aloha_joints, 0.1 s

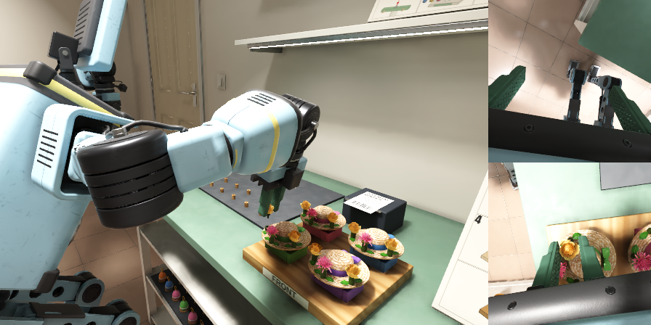R joints 105 116 -62 111 117 -94 -82, 292 -552 122, 3 26 -97, 99 -16 -1, 24. L joints 145 53 -73 129 -61 106 -98, 366 215 205, 0 0 -100, 0 -100 0, 110. Torso joints 257. Base. Camera -188 -855 407, 75 58 -31, 61 -79 0
[2.524, 0.919, -1.281, 2.245, -1.058, 1.854, -1.711, 1.00, 1.835, 2.019, -1.082, 1.930, 2.033, -1.637, -1.426, 0.22, 0.257, 0.000, 0.000, 0.000]

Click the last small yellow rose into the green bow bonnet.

[2.524, 0.919, -1.281, 2.245, -1.058, 1.854, -1.711, 1.00, 1.829, 2.024, -1.116, 1.946, 2.018, -1.601, -1.439, 0.00, 0.257, 0.000, 0.000, 0.000]
